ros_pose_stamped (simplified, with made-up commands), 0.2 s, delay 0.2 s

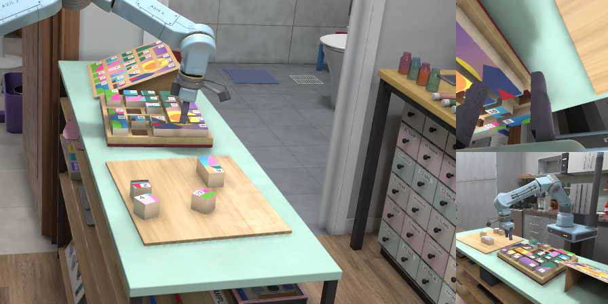R 679 132 96, -10 1 -99, -4 -100 0, 49. Base. Camera 678 -1659 763, 6 92 -39, 99 -3 10
pose: {position: {x: 0.6790, y: 0.1323, z: 0.0956}, orientation: {x: -0.999, y: 0.019, z: 0.051, w: 0.003}}
gripper: {position: 0.0487}
base: {forward: 0.0000, left: 0.0000, turn_left: 0.000}

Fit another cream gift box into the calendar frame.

pose: {position: {x: 0.7015, y: 0.0657, z: 0.0959}, orientation: {x: -0.955, y: 0.295, z: 0.025, w: 0.008}}
base: {forward: 0.0000, left: 0.0001, turn_left: 0.000}
